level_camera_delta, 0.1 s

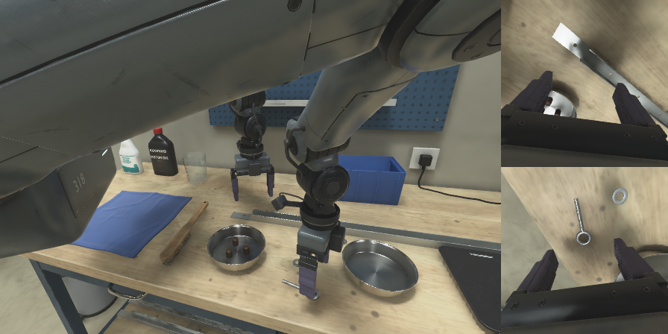R 113 387 362, 0 100 -1, 51 1 86, 87. L -8 348 628, 0 100 0, 98 0 18, 94. Base. Camera 452, -2 38 92, 100 5 0

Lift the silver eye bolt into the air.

R500523499500500500465 L500500500500500500500 B500500500
